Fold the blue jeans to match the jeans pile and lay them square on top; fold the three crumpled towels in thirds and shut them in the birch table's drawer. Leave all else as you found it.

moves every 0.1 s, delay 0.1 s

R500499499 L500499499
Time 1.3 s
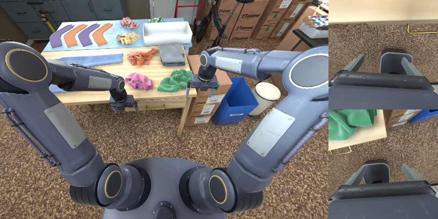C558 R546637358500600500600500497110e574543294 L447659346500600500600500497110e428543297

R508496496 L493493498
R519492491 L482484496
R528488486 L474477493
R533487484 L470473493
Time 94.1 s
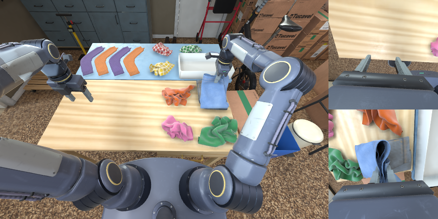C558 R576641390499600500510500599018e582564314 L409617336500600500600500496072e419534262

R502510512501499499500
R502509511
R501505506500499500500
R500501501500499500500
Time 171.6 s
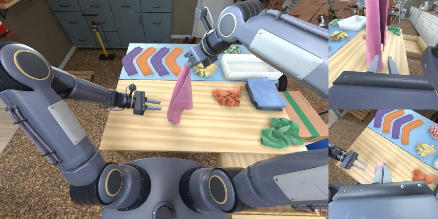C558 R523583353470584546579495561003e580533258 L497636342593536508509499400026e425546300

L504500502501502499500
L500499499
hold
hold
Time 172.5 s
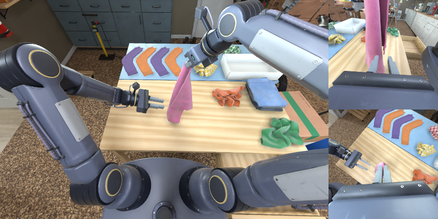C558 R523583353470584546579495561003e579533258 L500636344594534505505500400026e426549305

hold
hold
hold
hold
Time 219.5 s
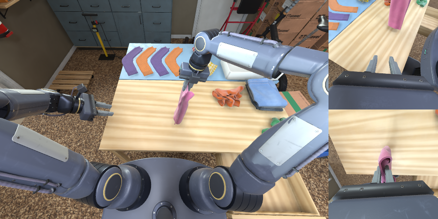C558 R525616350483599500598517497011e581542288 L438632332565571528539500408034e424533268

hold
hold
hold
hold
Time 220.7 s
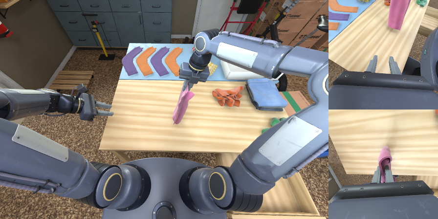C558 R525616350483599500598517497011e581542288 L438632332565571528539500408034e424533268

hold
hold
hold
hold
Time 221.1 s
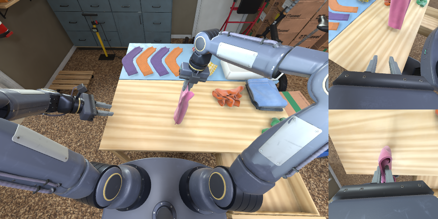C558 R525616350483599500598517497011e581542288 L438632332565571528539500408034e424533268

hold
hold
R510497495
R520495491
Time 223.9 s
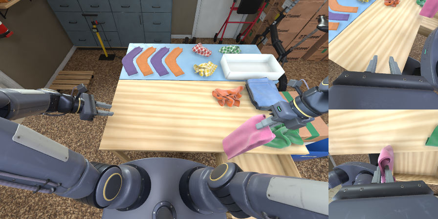C558 R590613299471596501596529496010e567531237 L438632332565571528539500408034e424533268

R513503470500500501500
R511503470500500502500
R509505470
R507508468499500501500
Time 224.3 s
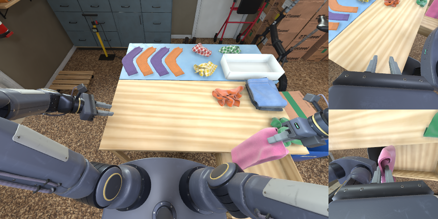C558 R596614286469595502595531497010e562530235 L438632332565571528539500408034e424533268

R505512466499499501500
R505515465500500501500
R504519467500500502500
R502520472
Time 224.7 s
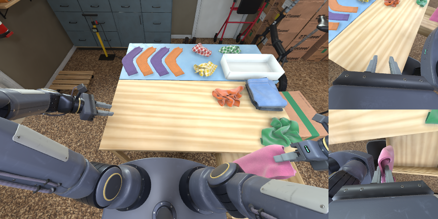C558 R599620271468595502595532497010e558530233 L438632332565571528539500408034e424533268

R502520479
R501520485500500501500
R500521492
R500523496
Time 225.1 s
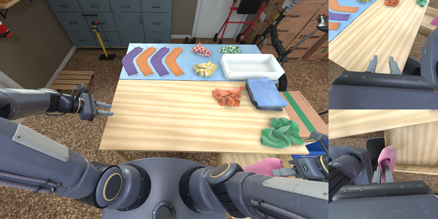C558 R599630263466594502594534497010e560530236 L438632332565571528539500408034e424533268

R499524497
R499525498
R499526498
R499527499
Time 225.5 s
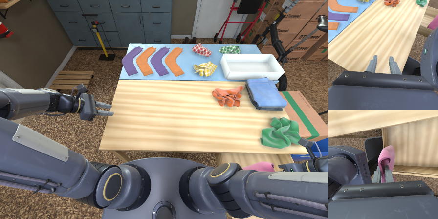C558 R599640262466594501594534497010e566530240 L438632332565571528539500408034e424533268

R498527499
R497525499
R498515499
hold
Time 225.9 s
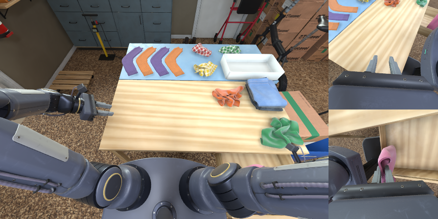C558 R598653262466594501594534497010e576532248 L438632332565571528539500408034e424533268

hold
hold
hold
R504507500500500501500
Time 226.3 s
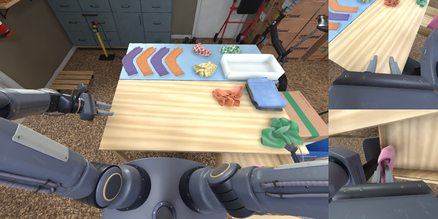C558 R598653262467594501594534497010e577532248 L438632332565571528539500408034e424533268

R508514499
R511516499
R512516499
R513516499
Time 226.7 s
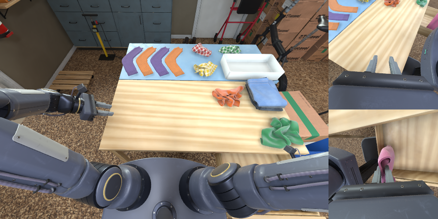C558 R601659262466594501594534497010e583534254 L438632332565571528539500408034e424533268

R514516499
R515516499
R516516499499500499500e521513509
R517516499
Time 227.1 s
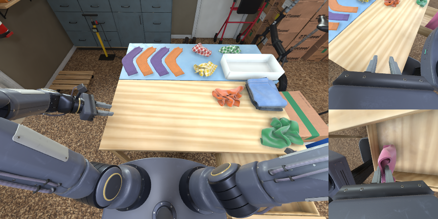C558 R608666261466594501594534497010e593540260 L438632332565571528539500408034e424533268

R518517498
R520517498501500499500
R520517499
R520516499500500499500
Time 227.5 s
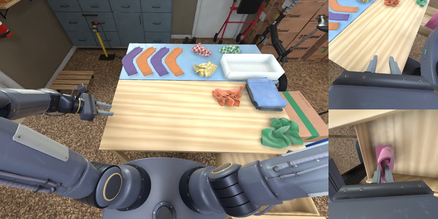C558 R616674261467594501594533497010e602546264 L438632332565571528539500408034e424533268

R521516498
R521517499500500499500
R520517499
R520517499500500498500
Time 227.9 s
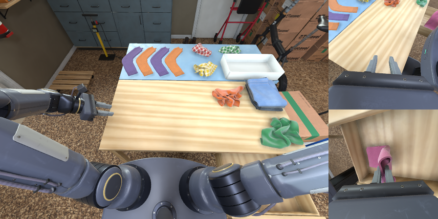C558 R625682261468595501595532497010e610554266 L438632332565571528539500408034e424533268

R520517498
R520517498500500498500
R520517499
R520516499500500498500
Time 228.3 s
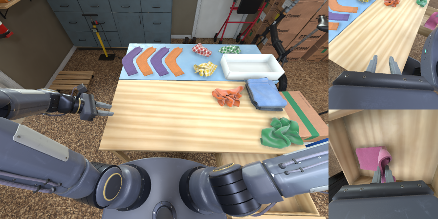C558 R634690260470595500595530497010e617563268 L438632332565571528539500408034e424533268

R519516499500500498500
R518515499500500498500
R517515498500500498500
R516515499500500498500
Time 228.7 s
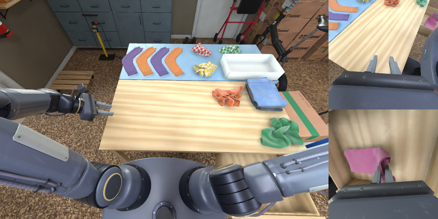C558 R642696260472596500596528497010e622571268 L438632332565571528539500408034e424533268

R515515499500500498500
R515515499500500497500
R514514499
R512514499500500498500
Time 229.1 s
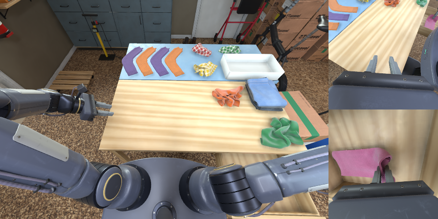C558 R650704260474597500597526497010e626579268 L438632332565571528539500408034e423533268

R511513499500500497500
R507508499
hold
hold
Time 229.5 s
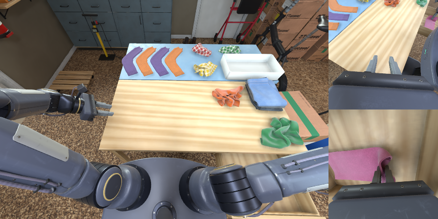C558 R654709260477597500597523497010e629584268 L438632332565571528539500408034e423533268

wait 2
R501499499500500498510
R503499499500500496513
R504499500501501495500
R505499500501501494525
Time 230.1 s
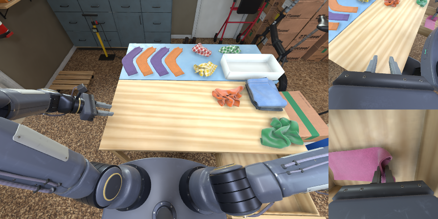C558 R654709260479598500598521497010e628583268 L438632332565571528539500408034e423533268

R505498499500500494500
R504498499500500494519
R504499500500500495500
R503499499500500496500
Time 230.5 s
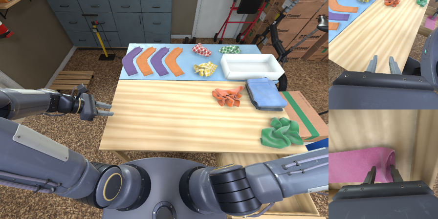C558 R657708260488599501599512496046e628581267 L438632332565571528539500408034e423533268

R502499499
R501499499500500499500
hold
hold
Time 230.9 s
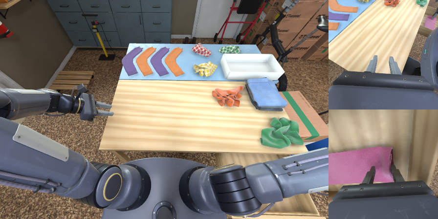C558 R658708260491600501600509496046e628581267 L438632332565571528539500408034e423533268

hold
hold
hold
R498500500
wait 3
R508499497500500498497
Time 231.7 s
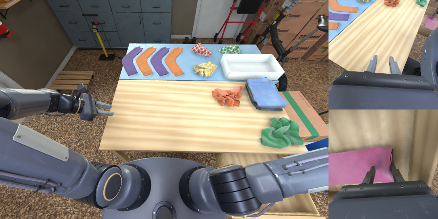C558 R658709260491600501600509496046e628581267 L438632332565571528539500408034e423533268

R516498496500500495500
R517498496500500494494
R514497497500500494500
R508494497
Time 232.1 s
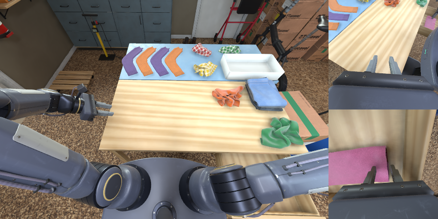C558 R662708259496600501600504496042e628581266 L438632332565571528539500408034e423533268

R504490498
R502485499e495491505
R500482500e493488506
R500479500e492485502
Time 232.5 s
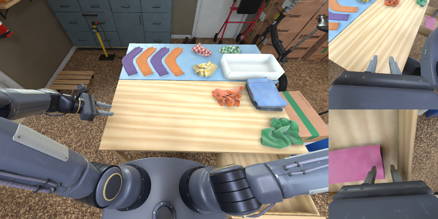C558 R666705258500600500600500496040e627578266 L438632332565571528539500408034e423533268

R500480499e493486500
R499487499e495491500
R499496500e498497500 L499500499
hold
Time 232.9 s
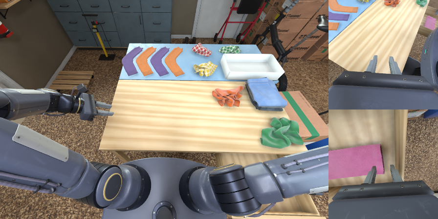C558 R666697258500600500600500496040e624573267 L438632332565571528540500408034e424533268

hold
R491489502
R483477505
R479471507
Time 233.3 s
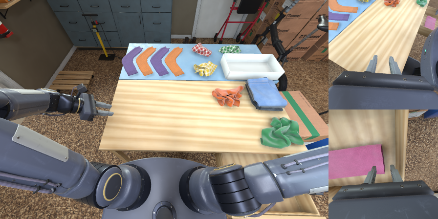C558 R664695259500600500600500496040e622570267 L437632332565571528539500408034e423533268

R477470508499500500500
R476468508
R477469508
R478471507
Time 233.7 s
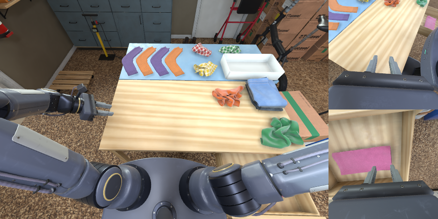C558 R656684262500600500600500496040e613557268 L438632332565571528540500408034e423533268

R481475506
R489485504
R496495501
R499500499
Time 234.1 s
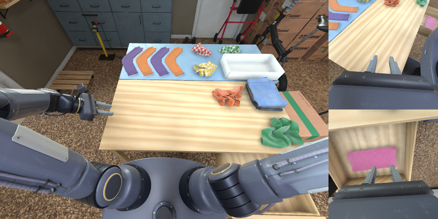C558 R648672265500600500600499496040e604548267 L438632332565571528540500408034e424533268

hold
hold
hold
R492485507500502500500
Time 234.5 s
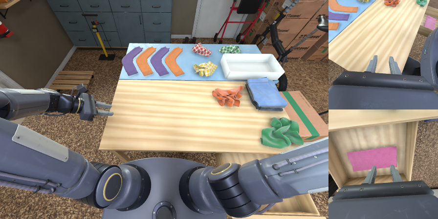C558 R647672265500600500600500496040e604548267 L438632332565571528539500408034e424533268

R485471515500505500500
R482465521501506499500
R482468522500507500500
R483472525500507501500
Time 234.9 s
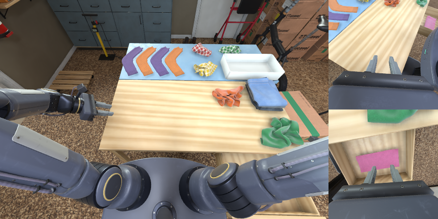C558 R642662271501600500600499491040e595541265 L438632332565571528540500408034e424533268

R484477529500507500500
R486484532500509500500
R487491536501511500500
R487495541501513501500
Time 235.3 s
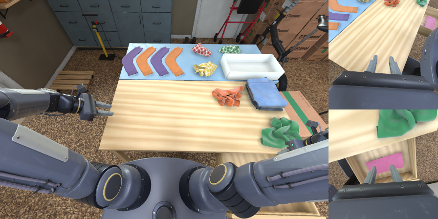C558 R635651286501600500597499476040e586536261 L438632332565571528540500408034e424533268

R488496545500513501500
R489496550500514500500
R491496552500514500500
R492497552500514500500
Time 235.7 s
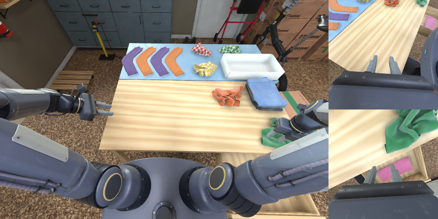C558 R630650307500600500590500457040e587537267 L438632332565571528540500408034e424533268

R492499551501514500500
R493500550501514500500
R493500548501514500500
R494503546501514500500
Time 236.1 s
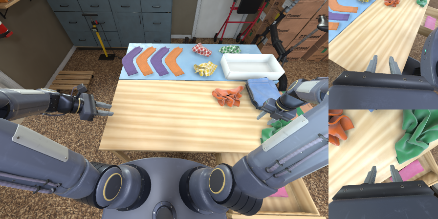C558 R627649327500600500581500441040e587542281 L438632332565571528540500408034e424533268

R495506544501515500500
R495509543500515500500
R496511541500514500500
R496513539501513500500
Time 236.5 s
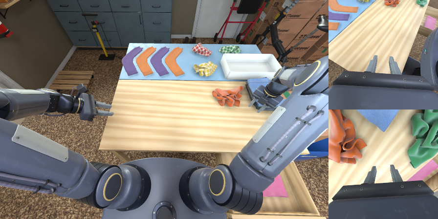C558 R624653349500600499563500423040e586549295 L438632332565571528540500408034e424533267

R497514538501512500500
R498514536501512500500
R498512531501511500500
R499507518
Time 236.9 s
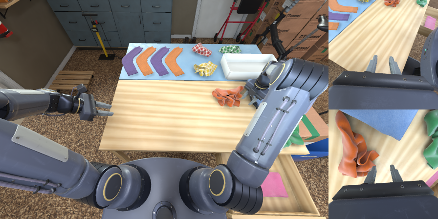C558 R623659366500600500547500412040e585560308 L438632332565571528540500408034e424533267

hold
R500499499
R500499499500500500500
hold
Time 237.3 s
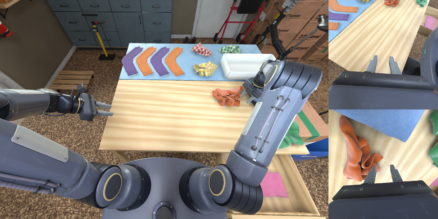C558 R623660369500600500545500411040e585564312 L438632332565571528540500408034e424533267

hold
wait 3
R500499498
hold
hold
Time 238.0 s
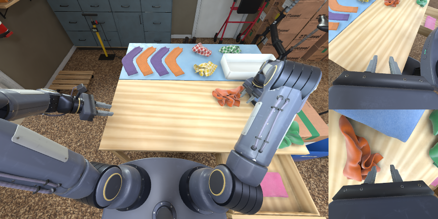C558 R623660369500600500545500410040e585564312 L438632332565571528539500408034e424533267

hold
R501505502501503500497
R502512504502505500500
R502517504503506501500
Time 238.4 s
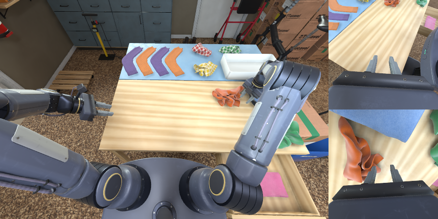C558 R624662370500600501542501409040e585565312 L438632332565571528539500408034e424533267

R501518504504507501500
R500518503503507501495
R500519502503506501500
R500519502
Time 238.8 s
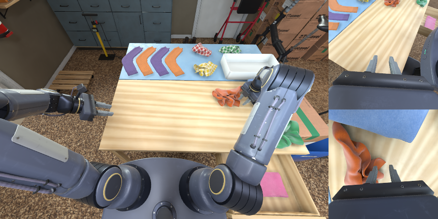C558 R624670372498600505533506406034e587569314 L438632332565571528539500408034e424533267

R500518501501501500500
R500516500
R500514500
R499508499
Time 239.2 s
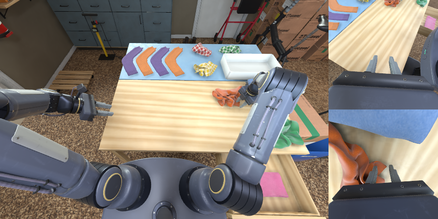C558 R624678372498600507531507405034e588573316 L438632332565571528540500408034e424533267

R499503499
hold
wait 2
R500501499
R500502499
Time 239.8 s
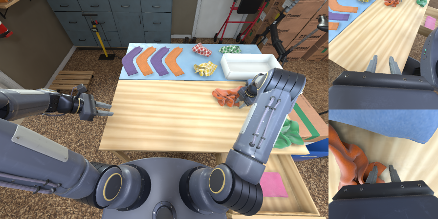C558 R624680372498600507531507405034e588575317 L438632332565571528540500408034e424533267

R500503499
R500503499
R500503499
R499502499500500500495
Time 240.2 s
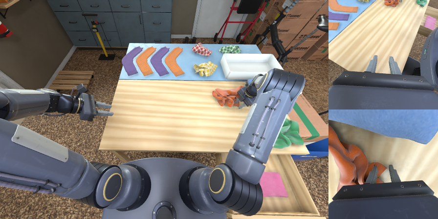C558 R624681372498600507531507405033e589575317 L438632332565571528539500408034e424533267

R499502499
R500503499
hold
hold
hold
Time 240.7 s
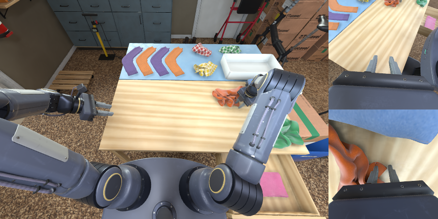C558 R624681373498600508531508405029e589575317 L438632332565571528540500408034e424533268

R500503498499500500495
R499503499500500501500
R499503500501500501494
R499503501
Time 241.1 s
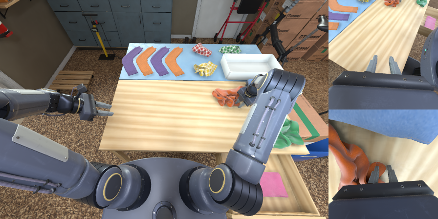C558 R624681373498600508531509405024e589575317 L438632332565571528539500408034e424533268

R499503500501500501496
R499503501
R499502500501500501495
R499503501501500501500
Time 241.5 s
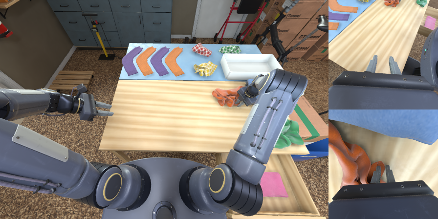C558 R624681374497599511531511406014e590575317 L438632332565571528539500408034e424533268

R499503501501500501497
R498502501501500501500
R499503500
R499503500
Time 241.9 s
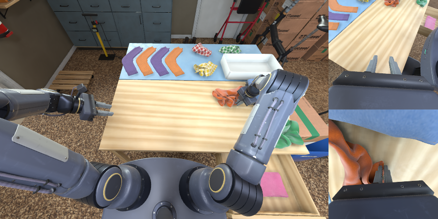C558 R624681375496599513531514406005e590575316 L438632332565571528539500408034e424533268

R499502500500500500500
hold
R499503499
hold
hold
R499502499
hold
R499503499
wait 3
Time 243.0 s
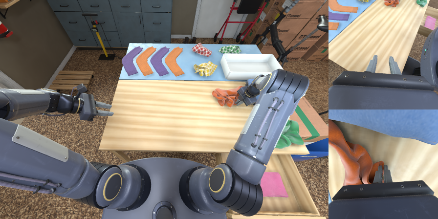C558 R624681375496599514531514406005e590575316 L438632332565571528539500408034e424533268

hold
hold
hold
hold
hold
hold
hold
hold
hold
hold
hold
hold
R499502499
hold
R499503499
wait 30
R497490499500501501500
R495478499
R494471499501501500500
R493468499
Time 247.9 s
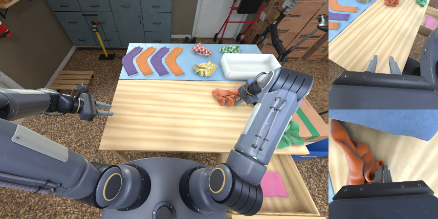C558 R622675375495599514530515406004e589572315 L438632332565571528539500408034e423533267

R493468498501501500500
R493468498501501501500
R491468498501501501500
R490468498501501501500
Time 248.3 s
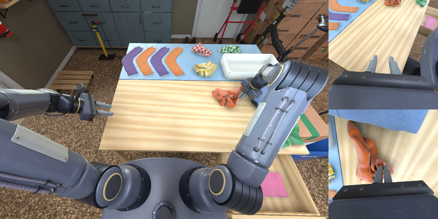C558 R619661375495599516528517405004e586563310 L438632332565571528539500408034e424533267

R489467498501501502500 L500499499
R488466498501502502500 L501499499501500499500
R486466497501502503500 L502499499501501498500
R484465497501502504500 L503499499501500498500
